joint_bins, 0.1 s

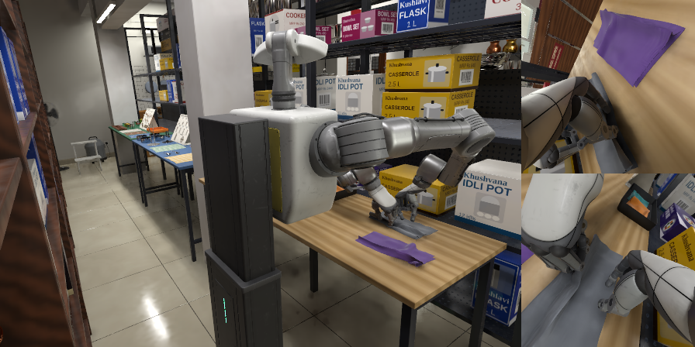R joints 88 26 -122 60 -26 39 110, 647 0 22, -10 -20 -98, 5 98 -20, 16, tips 15 28 134, 16 73 136, 7 47 80, -11 43 71. L joints 80 43 -113 116 28 -34 26, 558 37 21, 38 19 -91, 0 98 20, 17, tips 15 -27 134, 16 -74 136, 7 -47 80, -11 -43 71. Torso joints 733. Base. Camera -484 -735 597, 50 82 -28, 84 -54 -6

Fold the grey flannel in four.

128 128 128 128 128 128 128 44 128 128 128 128 128 128 128 128 128 128 128 128 127 128 128 129 127 127 129 41 128 128 128 128 128 128 128 128 128 128 128 128 128 128 128 128
